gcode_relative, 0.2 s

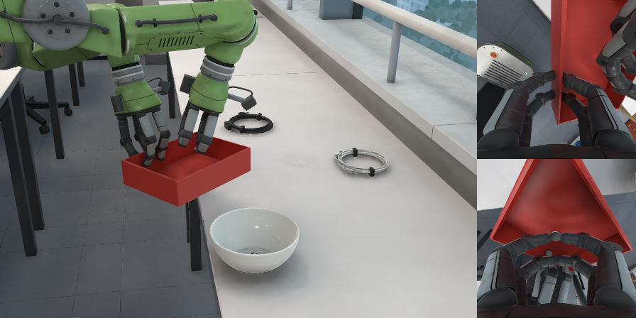R 434 -72 133, -34 0 -94, -8 -100 2, 13, tips 18 -16 131, 18 14 131, -18 6 127, -18 -6 128. L 359 -53 109, 20 -24 -95, 62 -72 31, 0, tips 18 6 146, 18 -8 145, -18 -8 145, -18 6 146. Camera 366 -1066 565, 15 90 -42, 99 -16 1

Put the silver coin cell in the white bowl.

T1 G91 G1 X9.3 Y-31.0 Z12.4 A0.3 B0.4 C0.0 S0.0
T1 M100 (ring) 0.0 0.9 -0.2
